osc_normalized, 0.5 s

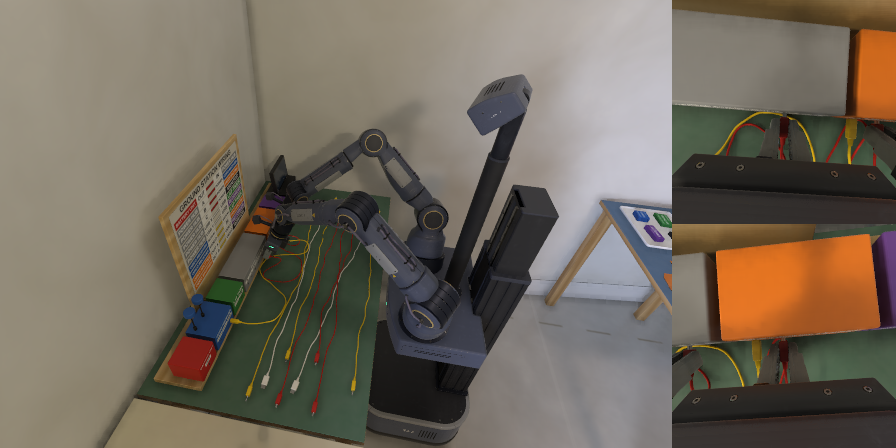R 631 -139 49, 41 0 -91, -1 -100 0, 11. L 630 -14 52, 41 0 -91, 0 -100 0, 11. Base. Camera 252 860 988, 11 -76 -65, -98 -18 4

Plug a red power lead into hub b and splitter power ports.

[0.007, -0.001, -0.002, 0.000, 0.000, 0.000, 1.00, 0.015, 0.000, -0.002, 0.000, 0.000, 0.000, 1.00, 0.000, 0.000, 0.000]
